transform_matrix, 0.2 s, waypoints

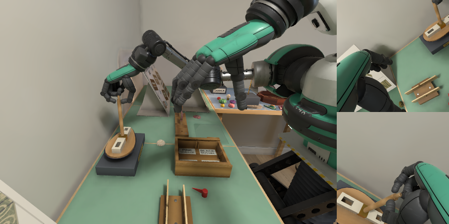R 683 -59 210, 6 0 -100, 100 1 6, 6, tips 19 31 107, 19 61 108, 6 44 73, -10 41 65, -22 40 58. L 439 150 303, 0 0 -100, -100 0 0, 96, tips 15 12 123, 21 -106 124, 4 -106 125, -13 -107 122, -28 -104 102. Camera 511 426 406, 2 -91 -41, -100 -3 3
right matrix: -0.007 0.998 0.064 0.683 1.000 0.007 0.001 -0.059 0.001 0.064 -0.998 0.210; gripper: 0.006; thumb: 0.019 0.031 0.107; index: 0.019 0.061 0.108; middle: 0.006 0.044 0.073; ring: -0.010 0.041 0.065; little: -0.022 0.040 0.058
left matrix: 0.001 -1.000 -0.001 0.439 -1.000 -0.001 0.000 0.150 0.000 0.001 -1.000 0.303; gripper: 0.096; thumb: 0.015 0.012 0.123; index: 0.021 -0.106 0.124; middle: 0.004 -0.106 0.125; ring: -0.013 -0.107 0.122; little: -0.028 -0.104 0.102

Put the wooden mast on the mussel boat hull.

right matrix: -0.007 0.997 0.077 0.684 1.000 0.007 0.000 -0.060 0.000 0.077 -0.997 0.211; gripper: 0.000; thumb: 0.009 0.036 0.106; index: 0.026 0.056 0.107; ring: -0.010 0.041 0.063; little: -0.022 0.040 0.057
left matrix: 0.000 -1.000 0.000 0.439 -1.000 0.000 0.000 0.150 0.000 0.000 -1.000 0.303
